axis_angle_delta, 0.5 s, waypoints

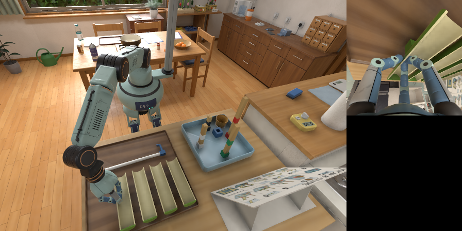R 637 -266 63, 27 25 -93, 1 96 26, 2, tips 0 -13 146, 6 5 147, -6 4 146. Base. Camera 938 -187 773, -65 29 -70, 37 93 5

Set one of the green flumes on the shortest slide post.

position: 0.1 -0.1 1.2; rotation: -0.88 -0.48 -0.07 0.1; gripper: 0.9; thumb: 0.0 1.7 -1.0; index: -2.0 -1.4 -1.6; middle: 2.0 -1.1 -1.5
base: 0.0 0.0 0.0
